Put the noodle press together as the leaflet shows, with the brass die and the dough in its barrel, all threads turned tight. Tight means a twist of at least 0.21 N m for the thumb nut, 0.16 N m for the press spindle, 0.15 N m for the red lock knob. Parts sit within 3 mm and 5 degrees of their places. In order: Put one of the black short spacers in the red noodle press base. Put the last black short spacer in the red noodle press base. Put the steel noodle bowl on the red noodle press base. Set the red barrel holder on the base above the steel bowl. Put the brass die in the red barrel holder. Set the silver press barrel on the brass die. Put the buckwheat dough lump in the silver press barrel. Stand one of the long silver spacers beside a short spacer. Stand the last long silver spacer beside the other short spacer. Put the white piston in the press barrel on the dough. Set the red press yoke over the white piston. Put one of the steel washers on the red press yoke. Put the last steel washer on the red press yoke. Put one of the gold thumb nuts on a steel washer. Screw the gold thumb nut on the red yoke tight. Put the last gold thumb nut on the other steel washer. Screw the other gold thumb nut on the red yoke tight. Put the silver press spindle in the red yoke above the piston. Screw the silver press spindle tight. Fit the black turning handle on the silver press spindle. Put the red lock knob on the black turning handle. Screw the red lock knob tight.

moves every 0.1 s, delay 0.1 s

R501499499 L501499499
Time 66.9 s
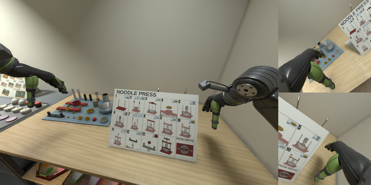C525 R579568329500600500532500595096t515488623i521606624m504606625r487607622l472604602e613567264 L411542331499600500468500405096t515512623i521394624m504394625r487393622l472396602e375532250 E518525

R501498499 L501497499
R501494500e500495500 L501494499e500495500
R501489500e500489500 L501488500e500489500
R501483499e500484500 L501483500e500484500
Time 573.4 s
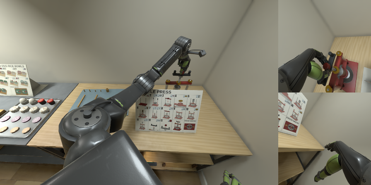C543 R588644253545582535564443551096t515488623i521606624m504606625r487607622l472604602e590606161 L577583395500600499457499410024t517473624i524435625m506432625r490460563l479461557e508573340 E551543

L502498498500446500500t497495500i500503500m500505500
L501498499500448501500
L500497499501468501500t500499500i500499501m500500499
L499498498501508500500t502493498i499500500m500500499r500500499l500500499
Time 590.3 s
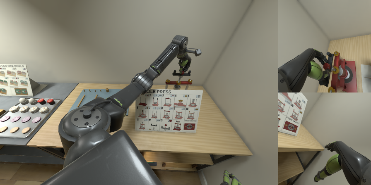C543 R588644253545582535564443551096t515488623i521606624m504606625r487607622l472604602e590606160 L576581394500600500434500425024t517472624i524433625m506432625r490460564l479460557e506573341 E551543

L501498498500445501500t498498500i500503500m500503500r500500502l500501502
L501498499500446501500t498496500i500504500m500505500r500500502
L500499499501448501500i500504500m500502500
L498498498501478501500t500498499i499500500
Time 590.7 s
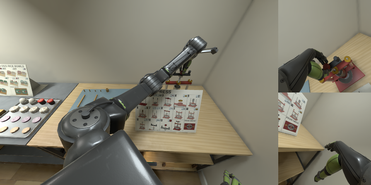C543 R588644253545582535564443551096t515488623i521606624m504606625r487607622l472604602e590606161 L577581395501600500508500400020t514470624i524436625m506434626r490460566l479461559e518566335 E551543

L498498498500520501500t502491497i499502499m500504498r500499498l500500498
L497500499500546501500t502486496i499506498m500508497r500500497l501500497
L497499499500554500500t500487496i499507498m500508497r500500497
L498498500500555500500t499487496i499508498m500509497r500500497l501499497e473505514
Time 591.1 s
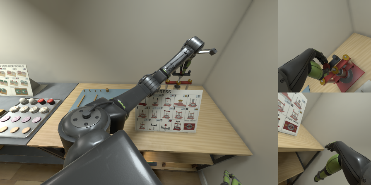C543 R588644253545582535564443551096t515488623i521606624m504606625r487607622l472604602e590606160 L577581394500600500457500410017t517467623i524436625m506434625r490460563l479461557e510573339 E551543

L499498500500555500500l500500498
L499498500500554499500t500494498i500503499m500504498r500500499l500500499
L499498500499552499500t501500500i500499500m500499500r500500502l500500502
L499498500500532499500t500502500i500496500m500497500r500500502l500500502
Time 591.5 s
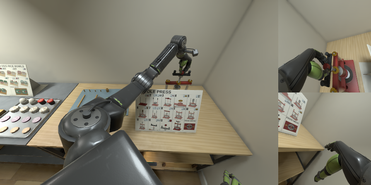C543 R588644253545582535564443551096t515488623i521606624m504606625r487607622l472604602e590606161 L576582394499600500405499468019t517469624i524436625m506434625r490460562l479461555e505567343 E551543

L500498499500492499500m500497500
L500499498500461500500
L500499498500449500500
L500499498500446500500
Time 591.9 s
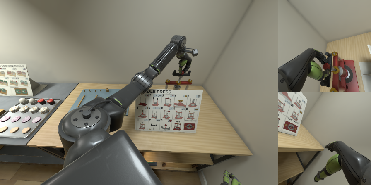C543 R588644253545582535564443551096t515488623i521606624m504606625r487607622l472604602e590606160 L576581394500600500424500434024t516471624i524433625m506431625r490460563l479461557e504572342 E551543

L501499498500444500500
L501499498500444500500t499498500i500504500m500505500r500500503l500500503
L500498499500446501500
L499498499500456501500i500504500m500505500
